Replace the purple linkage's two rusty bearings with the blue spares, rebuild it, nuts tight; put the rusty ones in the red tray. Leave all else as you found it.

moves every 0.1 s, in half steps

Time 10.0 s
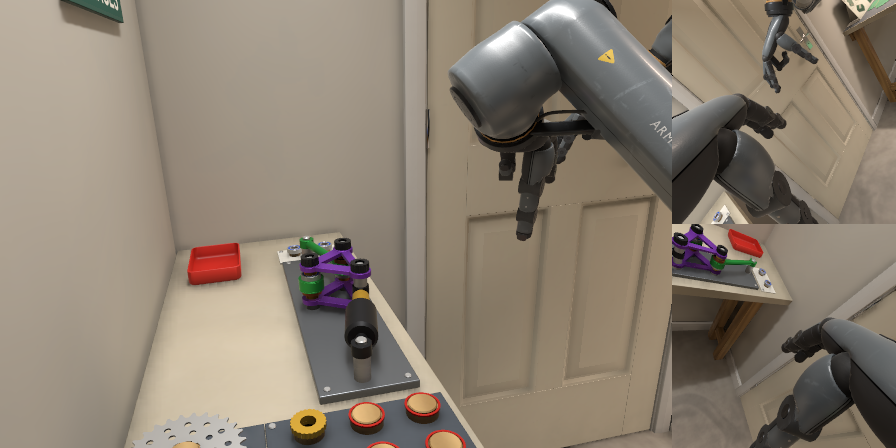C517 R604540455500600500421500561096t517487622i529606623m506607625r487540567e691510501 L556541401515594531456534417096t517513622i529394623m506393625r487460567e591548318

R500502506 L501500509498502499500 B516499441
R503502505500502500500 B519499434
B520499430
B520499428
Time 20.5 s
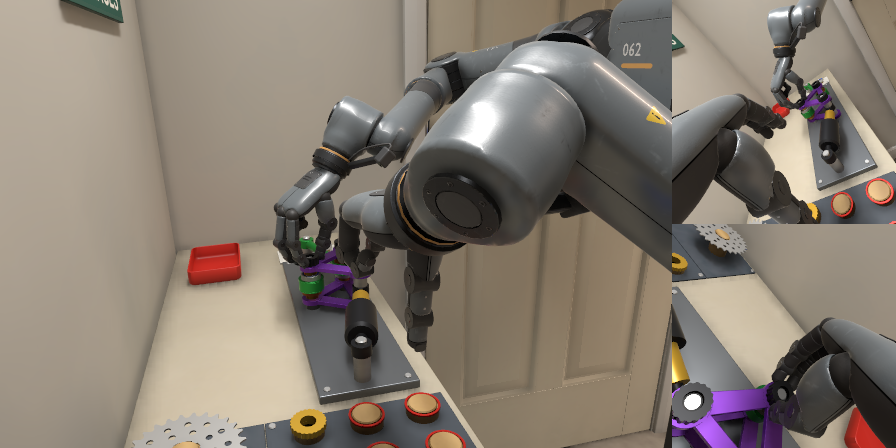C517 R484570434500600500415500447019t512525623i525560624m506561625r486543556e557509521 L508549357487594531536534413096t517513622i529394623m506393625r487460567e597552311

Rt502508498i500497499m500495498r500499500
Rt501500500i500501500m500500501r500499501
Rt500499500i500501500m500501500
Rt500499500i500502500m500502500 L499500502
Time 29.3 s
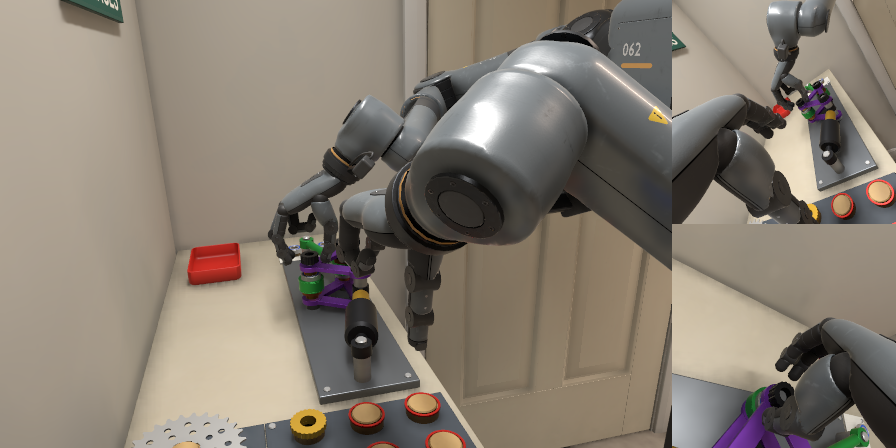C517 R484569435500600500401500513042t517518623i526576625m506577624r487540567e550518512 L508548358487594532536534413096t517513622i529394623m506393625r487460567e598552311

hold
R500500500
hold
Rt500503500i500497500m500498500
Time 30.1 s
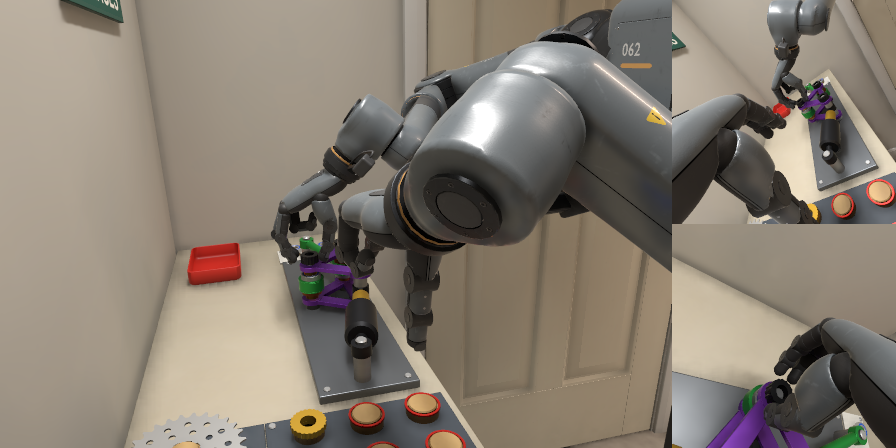C517 R484569435500600500401500513031t517523624i526570625m506571624r487540567e551517513 L508548357487594532536534413096t517513622i529394623m506393625r487460567e598552311

Rt500504500i500495500m500495500
Rt500499500i499495500m500495500
Ri499495500m500495500
Ri499495500m500495500
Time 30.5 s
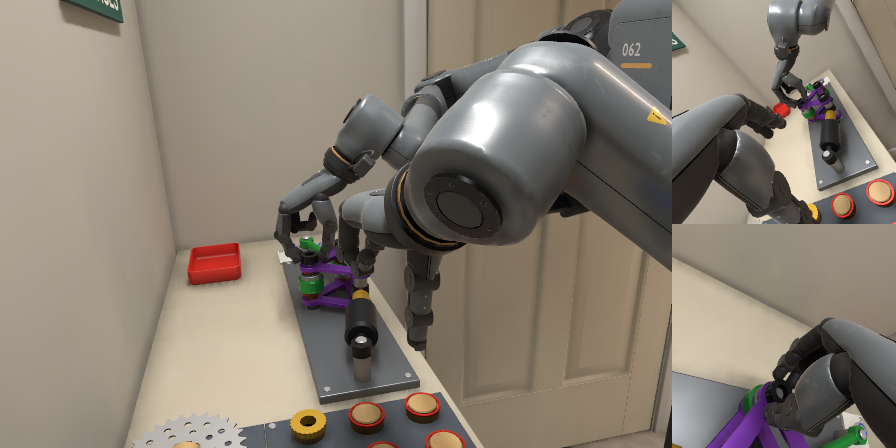C517 R484569435500600500401500513025t516522624i525564625m506564625r487540567e551517513 L508548358487594532536534413096t517513622i529394623m506393625r487460567e598552311

Ri499494500m500495500
Rt500502500i500498500m500499500
Rt501509498i500496498m500498498r500500499
Rt502516497i499493497m500495497r500500497
Rt502519495i499491496m500492496
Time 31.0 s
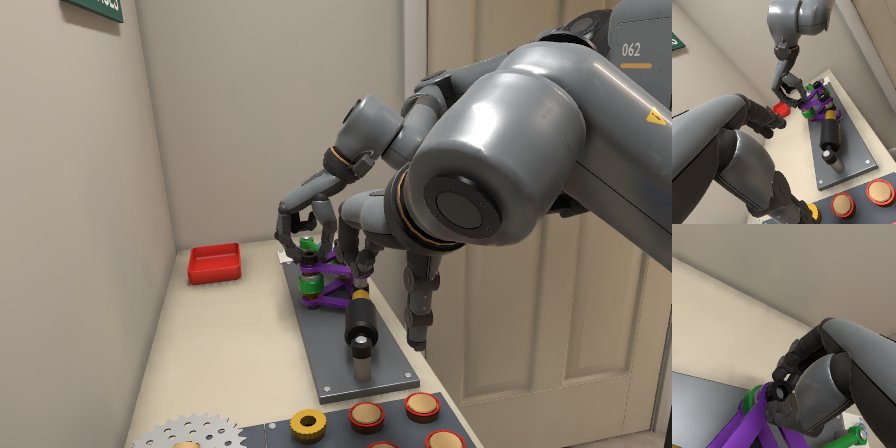C517 R484569435500600500401500513021t517525623i525562625m506563624r487540565e551517513 L508548357487594532536534413096t517513622i529394623m506393625r487460567e598552311

R500500500500494500500m500492497r500500497
R500500500500456500500t502518496i499489497m500491497r500500497
R501498498500416500500r500500497
R503498499498400499500i499490497r500500497e527450539
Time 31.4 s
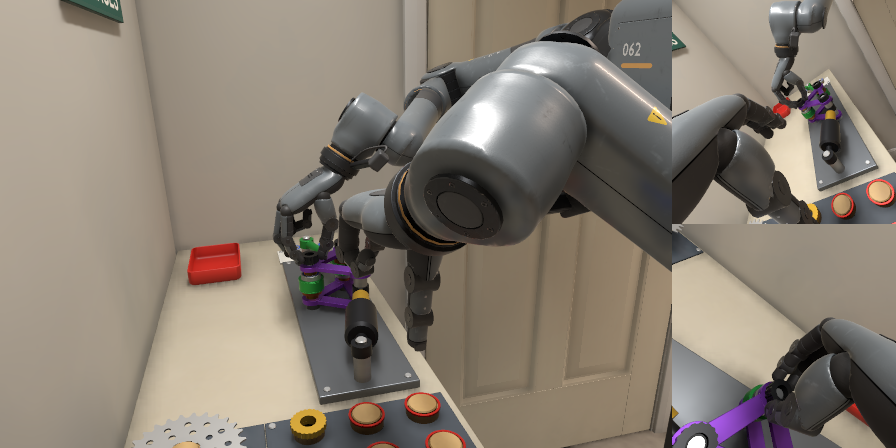C517 R484569435500600501404501472020t517525623i525562625m506562624r487540561e555514518 L508548358487594532536534413096t517513622i529394623m506393625r487460567e598552311

R503500499498398499500
R503500499498408499500t501518495r500501497e503446511
R500498500500418500500
R500498500500422500500 L500500500
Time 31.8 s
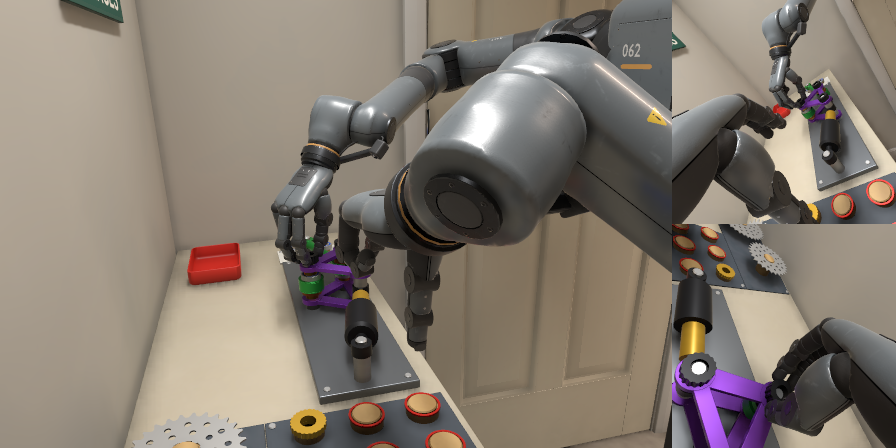C517 R484569435500600501443501418020t517525624i525562625m506562624r487541558e556503521 L508548357487594532536534413096t517513622i529394623m506393625r487460567e597552311

R499498502500422500500r500501499
R500498500500420500500
R500498500498412499500
R500496500498402499500r500501499
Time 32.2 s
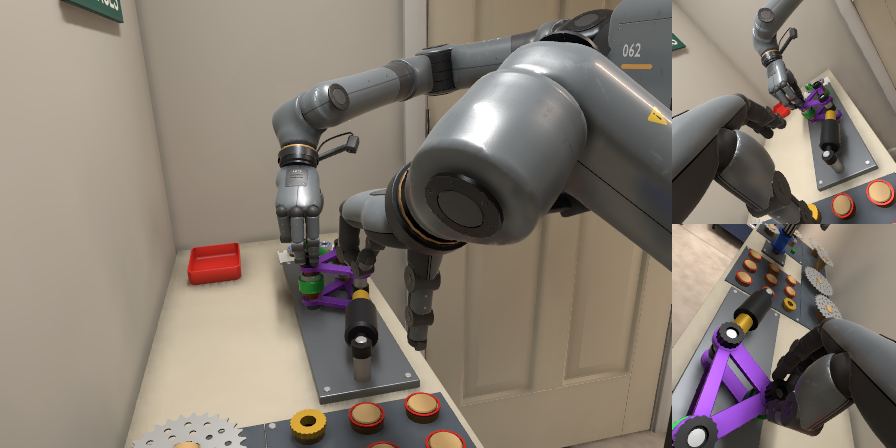C517 R485569435499600500504500400020t517525623i525562625m506562624r487542557e550504515 L508548358487594532536534413096t517513622i529394623m506393625r487460567e597552311

R498496499500398500500
R498496499501396498500e440514413
R498496499503396499500
R498496499502394501500e450490403
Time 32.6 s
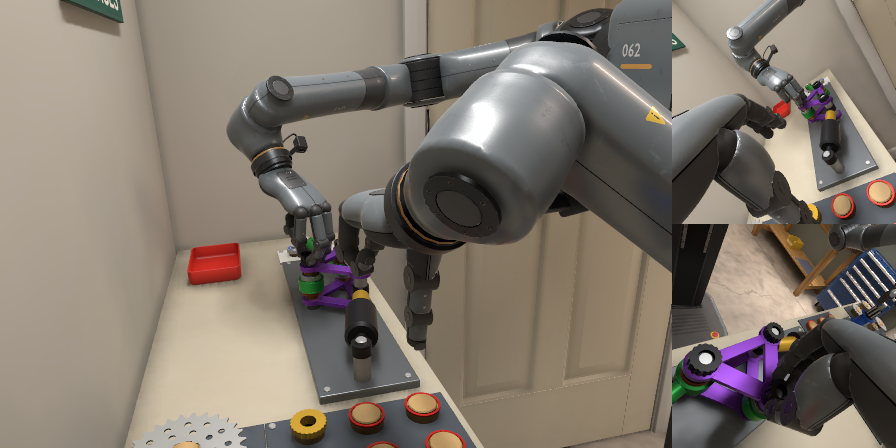C517 R485569435500600500573500432020t517525623i525562625m506562624r486543556e539508498 L508548358487594532536534413096t517513622i529394623m506393625r487460567e597552311

R498494499502394501500
R498496499502396501500
R498496499502396501500e474474420
R498496499502396501500e480444432
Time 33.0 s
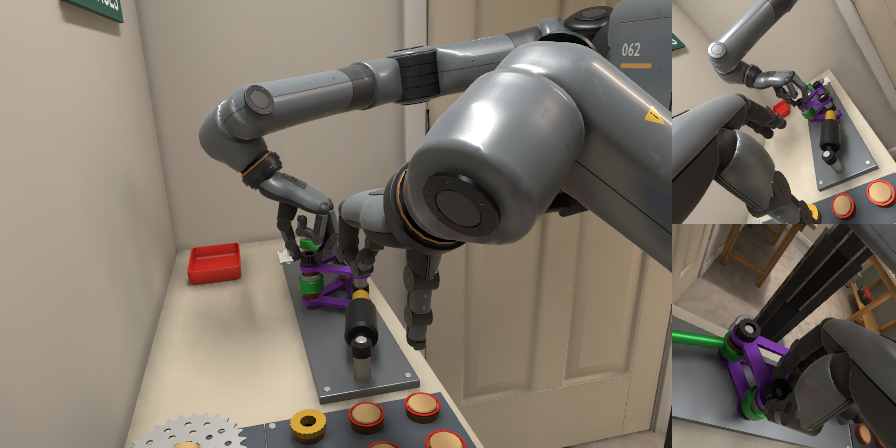C517 R485569436500600499600500504020t517526623i525563625m506562624r486543556e532505480 L508548358487594532536534413096t517513622i529394623m506393625r487460567e597552311

R498492499502428501500e487450456
R499490497504470501500
Rt499517495
hold
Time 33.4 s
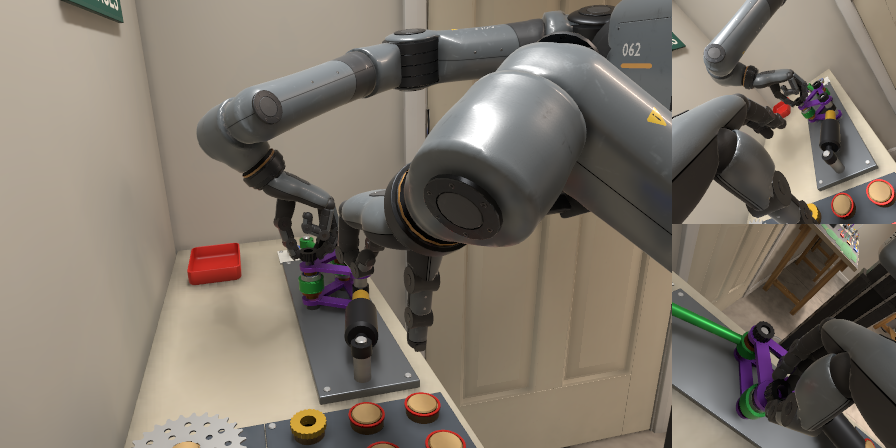C517 R484568435500600500596500527021t516525623i525562625m506562624r486543556e530498475 L508549358487594532536534413096t517513622i529394623m506393625r487460567e598552311

hold
R502498501
Rt502514497i499492498m500493497
Rt502512497i499493498m500494497
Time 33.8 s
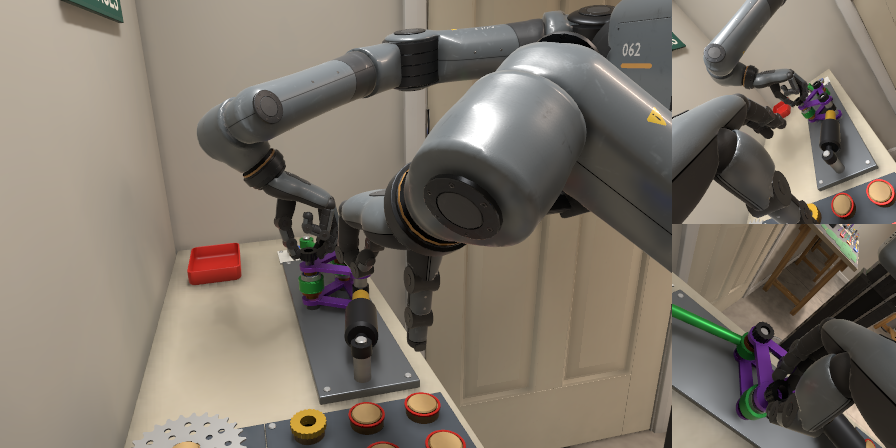C517 R485567435499600500596500527021t515525623i525562625m506562624r486543556e530498475 L508549357487594532536534413096t517513622i529394623m506393625r487460567e598552311

R499490502
R499476502m500494498
R492476493500520500500t502513497
R480484485500548500500
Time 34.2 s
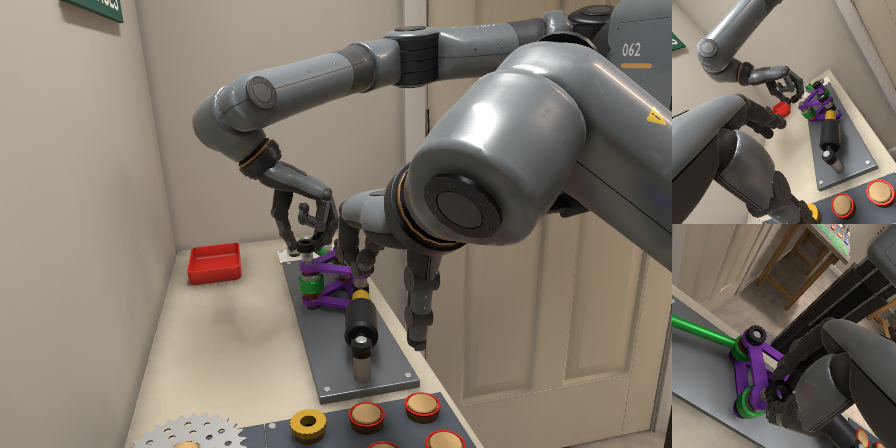C517 R483563434499600500599501516021t515524623i525562625m506562624r486543556e530497475 L508548358487594532536534413096t517513622i529394623m506393625r487460567e598552311

R473490480498564499500
R471490480498568499500t502516496i499492497m500493497
R466492476500578500500t502518496i499491497m500492497e499496491
R461498470500592500500t503519495e501496504
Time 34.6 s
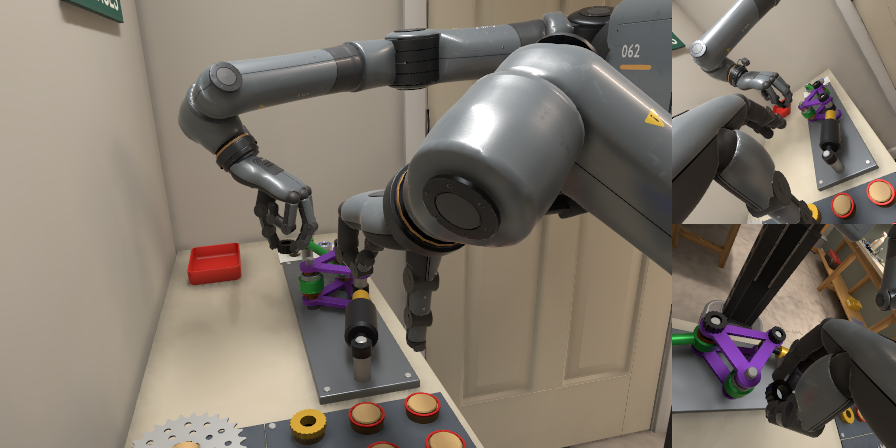C517 R476562429500600501591500459021t516525623i525562625m506562624r486543556e530498471 L508549358487594532536534413096t517513622i529394623m506393625r487460567e597552311

R458498469500600500500e503496528
R458498469498602499500i499490497m500491496e506492551
R458498469497602501500e510488565
R458500469499602502500e515484564
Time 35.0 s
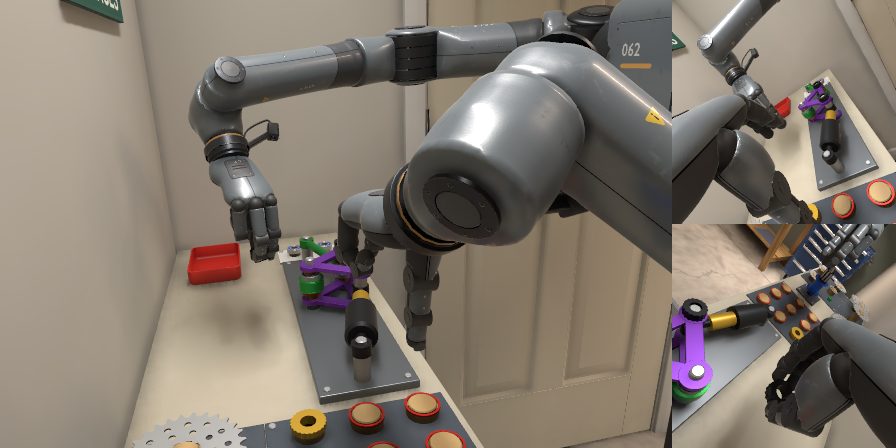C517 R467562422500600501536501407021t516525623i525562625m506562624r486543556e531497480 L508548358487594532536534413096t517513622i529394623m506393625r487460567e598552311

R458500469499602502500e515472556
R459500470499602502500
R463500471499594502500
R466502474497584501500e506446500
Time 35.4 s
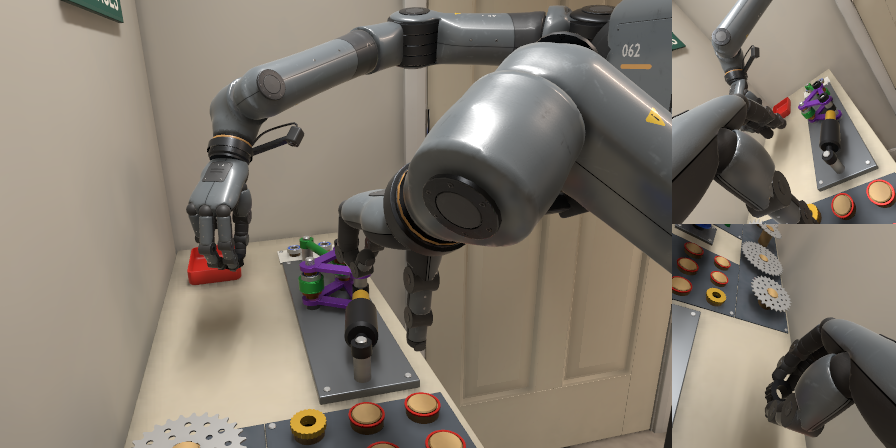C517 R458562415501600501464501407020t516525623i525562625m506562624r486543556e533489488 L508549358487594532536534413096t517513622i529394623m506393625r487460567e597552311

R470502477499578502500
R473502479501572503500
R475502479499564502500
R477502480499562502500e503436415
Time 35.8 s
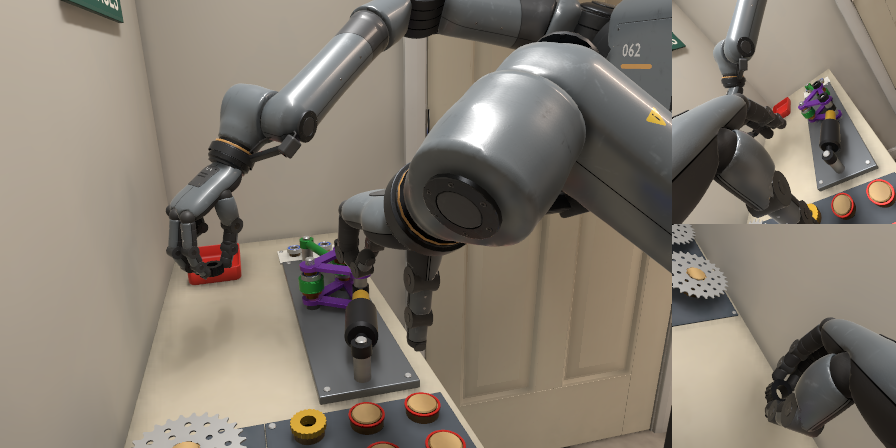C517 R451562410501600499422500438020t516525623i525562625m506562624r486543556e533476478 L508549358487594532536534413096t517513622i529394623m506393625r487460567e597552311

R474510483502562501500e504454406
R472520484502562501500e497494425
R474534483501560503500e488536460
R484570491501538503500e478580495
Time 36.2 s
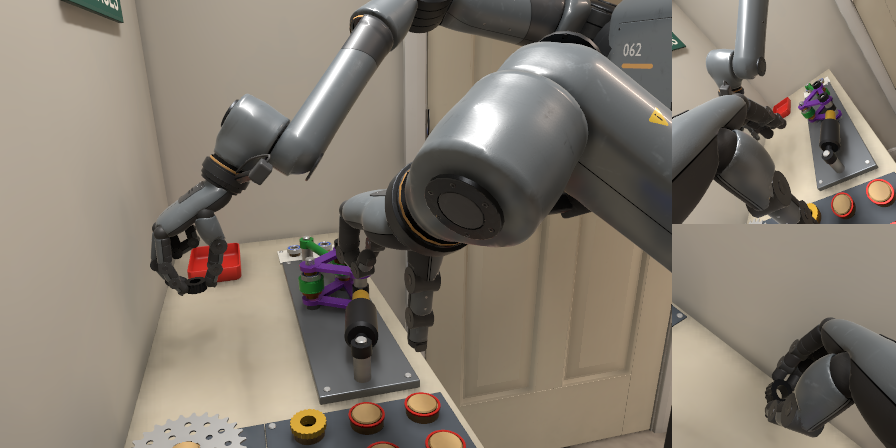C517 R446568406500600500403500477020t516525623i525562625m506562624r486543556e533474463 L508548357487594532536534413096t517513622i529394623m506393625r487460567e598552311

R494602500e480600510
R499606504
R500588500
R503562499
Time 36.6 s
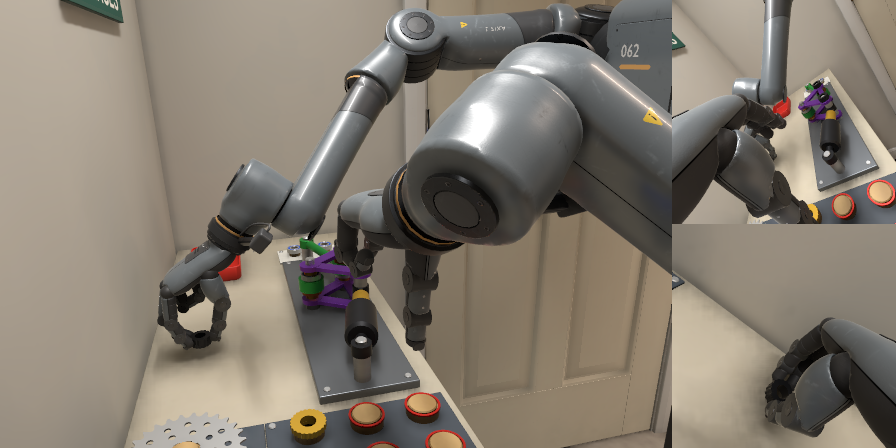C517 R446589406501600500402501479020t516525623i525562625m506562624r486543556e530493463 L508549358487594532536534413096t517513622i529394623m506393625r487460567e597552311

R502538501
R500518500
hold
hold
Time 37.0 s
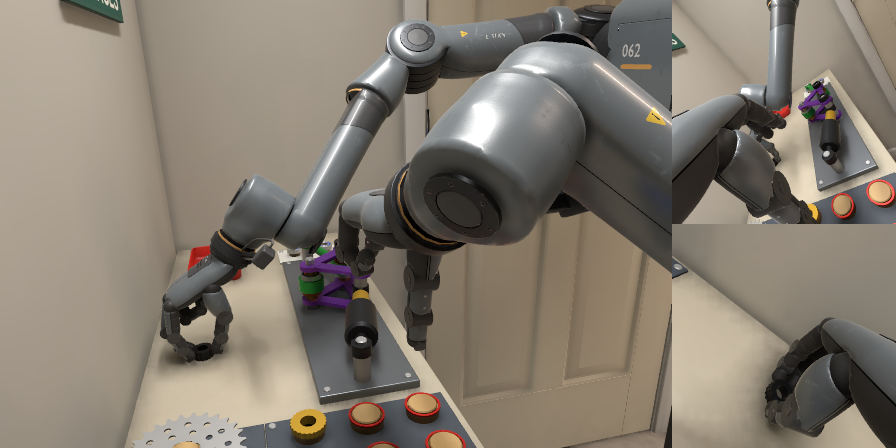C517 R446592406500600500402500479020t516525623i525562625m506562624r486543556e530497462 L508548358487594532536534413096t517513622i529394623m506393625r487460567e597552311

hold
R502500501t501514497i499493498m500494498
R502498501t500505499i500498499m500498499
R499496502t500499500i500501500m500501500
R500490500t500499500i500501500m500501500
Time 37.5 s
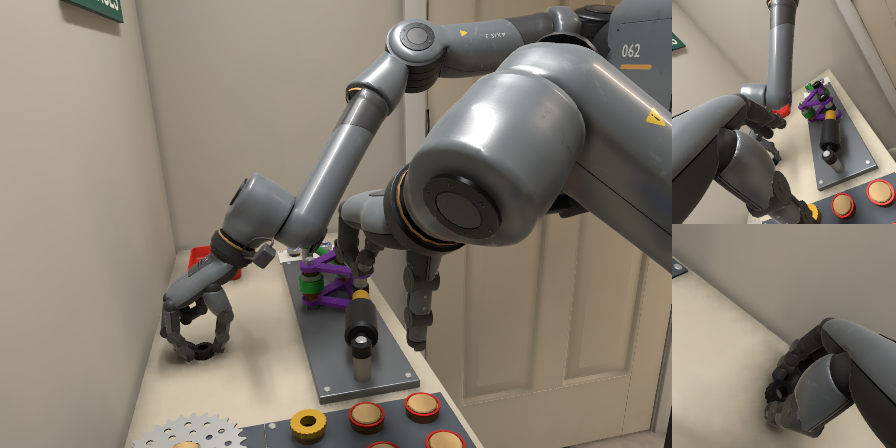C517 R446592406500600500402500479024t516523623i525563625m506563625r486543556e530497463 L508549358487594532536534413096t517513622i529394623m506393625r487460567e597552311

R500466500t500498500i500502500m500502500
R500436500t500498500i500502500m500502500e503448511
R502406501t500495500i501507500m500507500r500499502e503430511
R502396501t501492500i501512500m500511500r500499505e510426516
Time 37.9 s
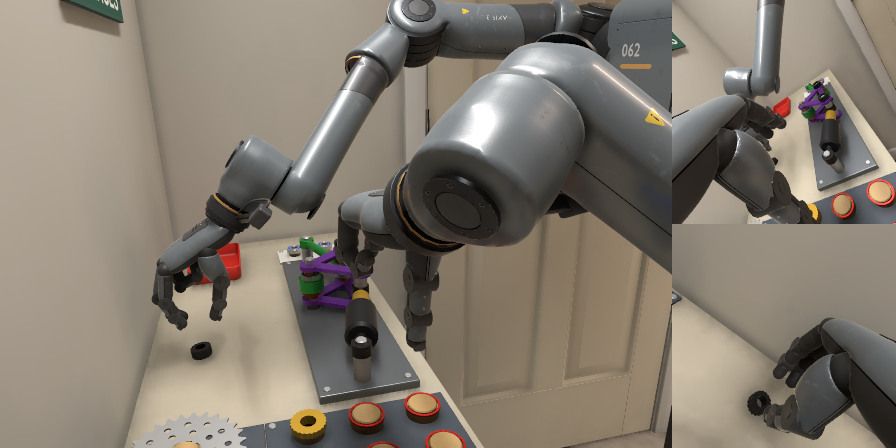C517 R446576406500600500402500479032t516520623i525568625m506568625r487542558e530487465 L508549358487594532536534413096t517513622i529394623m506393625r487460567e597552311

R503420499t501495500i501510500r500498506
R508454507501502498500t500499500r500498506
R547476543501510498500r500499505
R590478578500518500500
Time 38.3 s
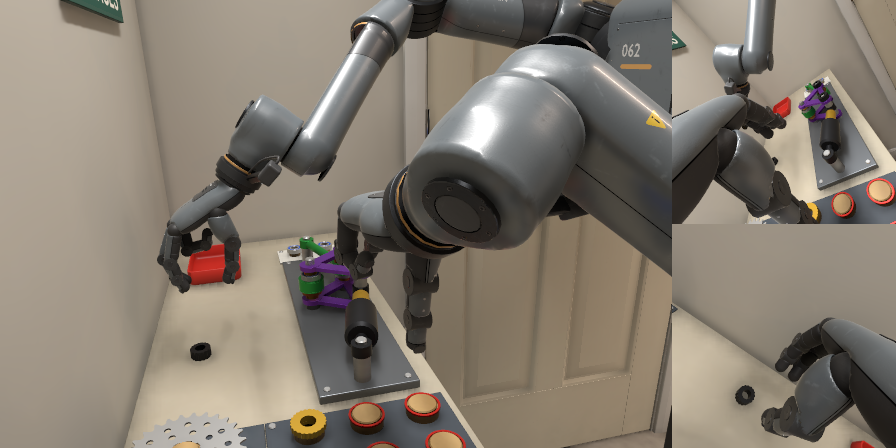C517 R453566412500600500401500484043t516517623i526576625m506576625r487540565e533476472 L507549357487594532537534414096t517513622i529394623m506393625r487460567e598552311

R611480596500520500500t500501500r500500502
R609488591500520500500e545476612
R599500583501518498500r500500501e545492599
R592506577501518498500e549504594
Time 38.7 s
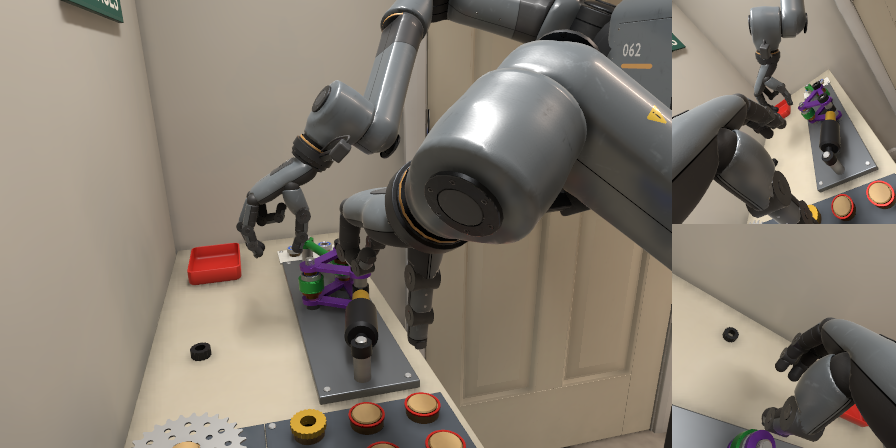C517 R475563432499600500400499499042t517517623i526576625m506576625r487540566e542469496 L508548358487594532536534413096t517513622i529394623m506393625r487460567e597552311

R591506576501518498500e554512590
R589504576501516498500
R582504569501516498500e560516573
R564504555501512498500e552522559
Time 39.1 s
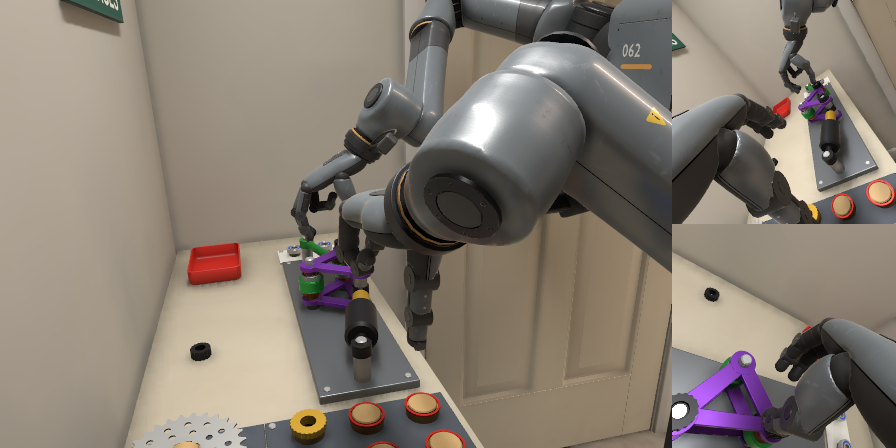C517 R493564448499600500401499511042t517517623i526576625m506576625r487540567e555472515 L508548358487594532536534413096t517513622i529394623m506393625r487460567e597552311

R542504537501508498500e538512538
R519502519
R504502506501502498500
R500502500
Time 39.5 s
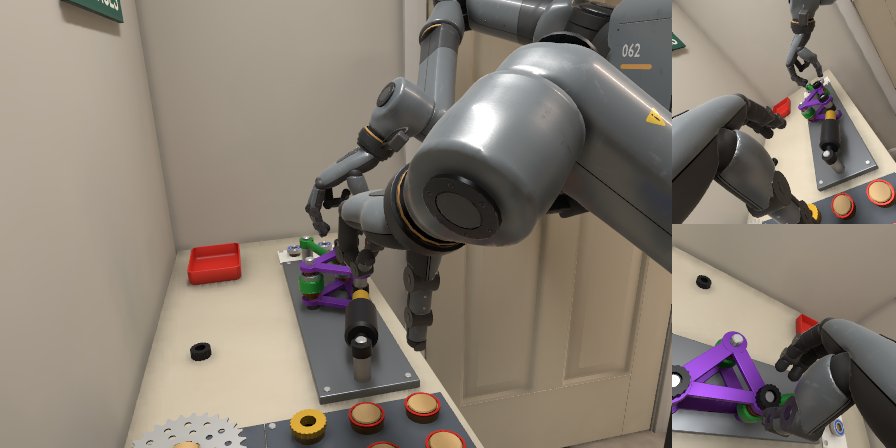C517 R497564451500600500401500514042t517517623i526576625m506576625r487540567e560473520 L508549358487594532536534413096t517513622i529394623m506393625r487460567e597552311

hold
R500504500
R499516502
R499526502
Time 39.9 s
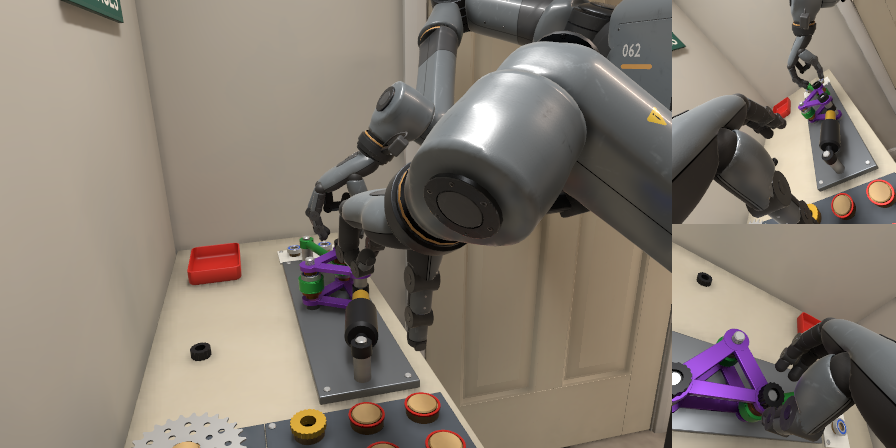C517 R497567452500600500401500514042t517517623i526576625m506576625r487540567e559474520 L508548358487594532536534413096t517513622i529394623m506393625r487460567e597552311

R498526499
R500520500
R500510500
hold
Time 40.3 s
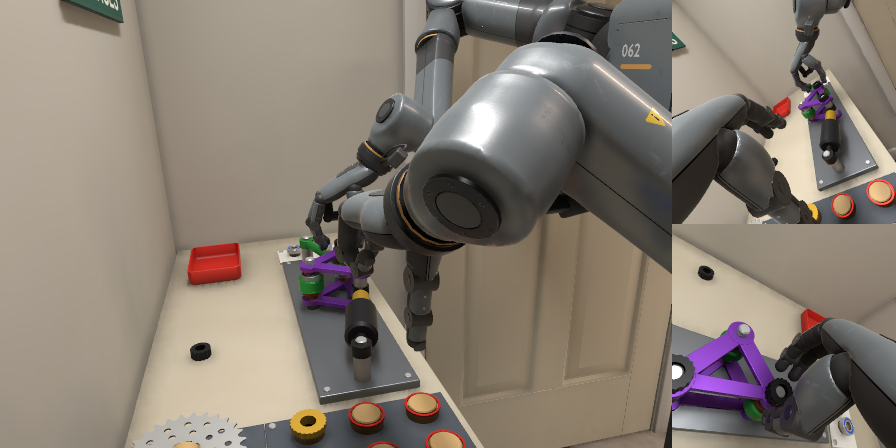C517 R497570451500600500401500514042t517517623i526576625m506576625r487540567e557476519 L508548358487594532536534413096t517513622i529394623m506393625r487460567e597552311

hold
Rt500501500i500498500m500499500
Rt500505500i499494500m500495500
hold
Rt500504500i499494500m500495500
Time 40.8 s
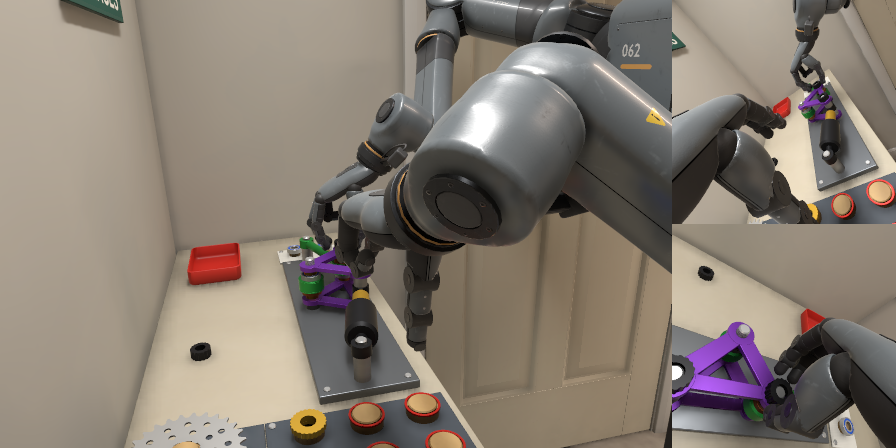C517 R497570452500600500401500514033t517522623i526571625m506571625r487540567e557476519 L508549358487594532536534413096t517513622i529394623m506393625r487460567e597552311

Rt500504500i499494500m500495500
Ri499494500m500495500
Rt500501500i499494500m500495500
Rt500499500i499494500m500495500
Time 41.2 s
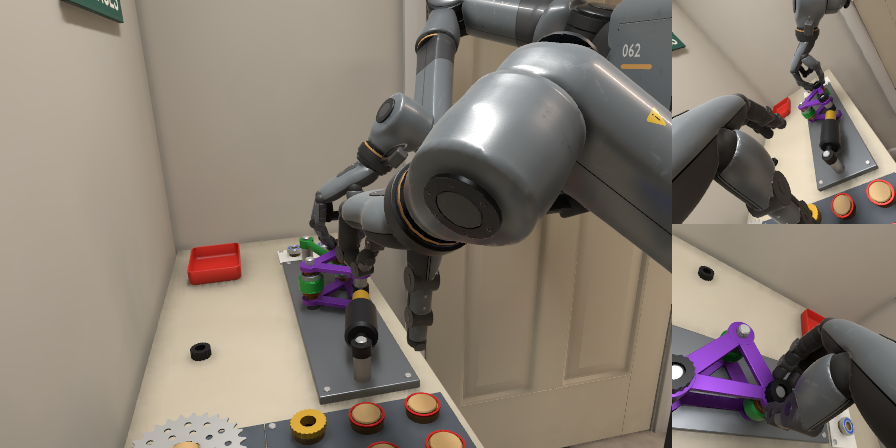C517 R497570452500600500401500514025t517523624i525564625m506565625r487540567e557476519 L508548358487594532536534413096t517513622i529394623m506393625r487460567e597552311

Ri500498500m500495500
Ri500499499m500495500
Rm500495500
Rt501512498i499492498m500496498r500500499
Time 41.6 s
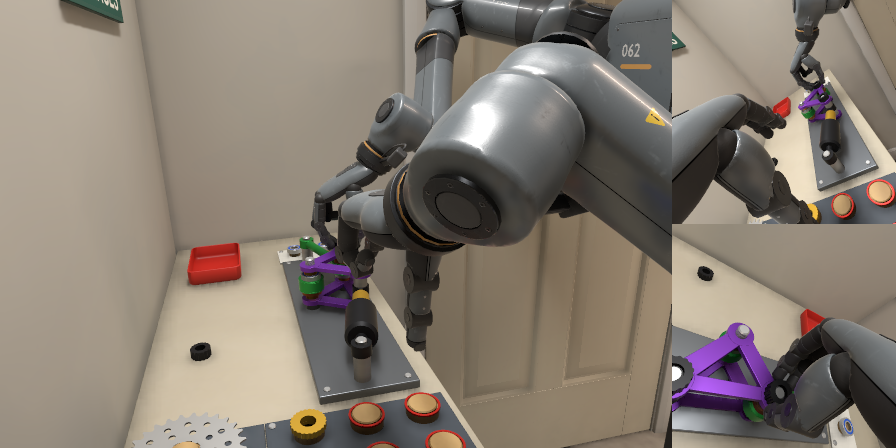C517 R497570452500600500401500514024t517522624i525563625m506562626r487540567e557476519 L508549358487594532536534413096t517513622i529394623m506393625r487460567e597552311

Rt502526493i499485496m500490495r500500497
Rt504538485i498479492m500483490
Rt505538485i498479492m500482490r500500497
Rt505538484i498478491m500480489r500500497
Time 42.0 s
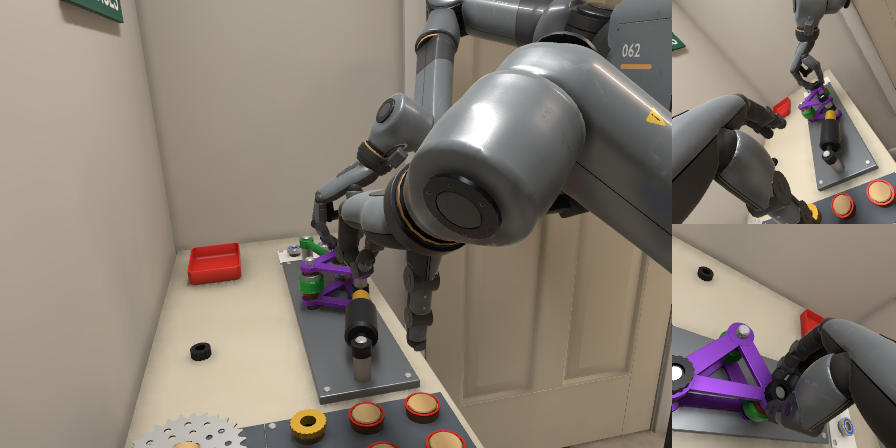C517 R497570452500600500401500514020t516525623i525561625m506562625r487540563e557476519 L508549358487594532536534413096t517513622i529394623m506393625r487460567e597552311

Rr500500497
Rr500500497
Rr500500497
hold
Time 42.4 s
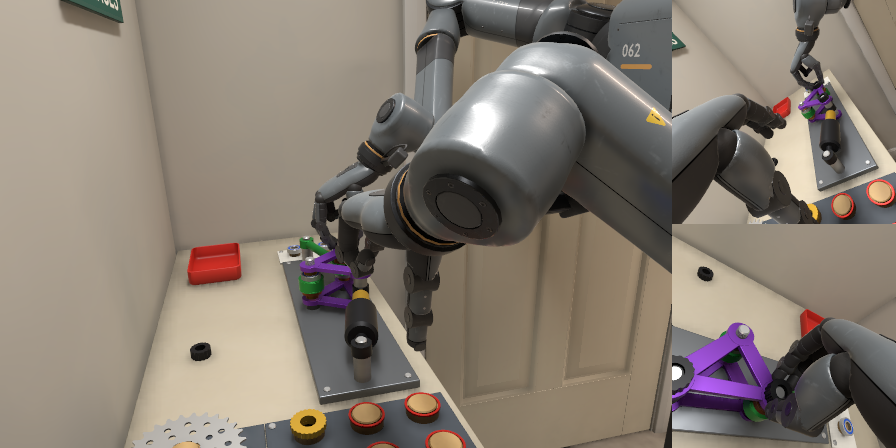C517 R497570452499600500401499514020t516525623i525561625m506562625r487540559e557476519 L508549358487594532536534413096t517513622i529394623m506393625r487460567e597552311

Rm500479489r500501498
R502500501501488498500
R502500501501474498500
R501500498498466499500r500501499
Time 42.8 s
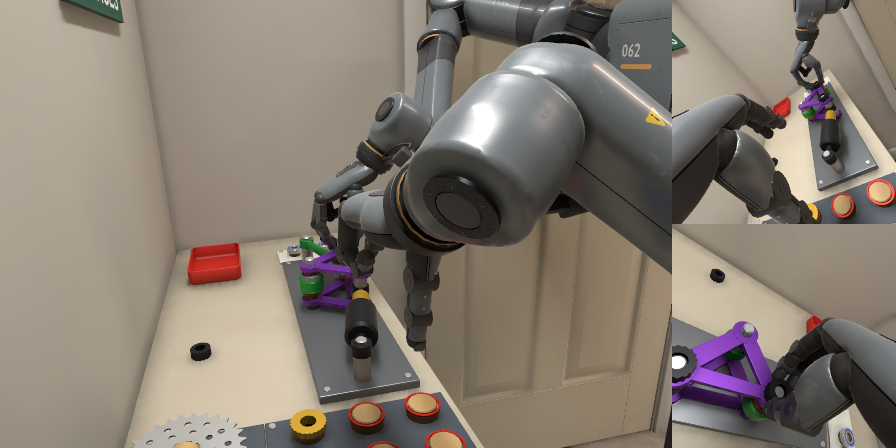C517 R497570452500600500400500502019t519525623i525562625m506560625r487541558e559476520 L508549358487594532536534413096t517513622i529394623m506393625r487460567e597552311

R501500498498462499500
R501500498500462500500m500483491r500501499e522508518
R501500496500462500500
R501500496500462500500t498538485i498476491r500501499
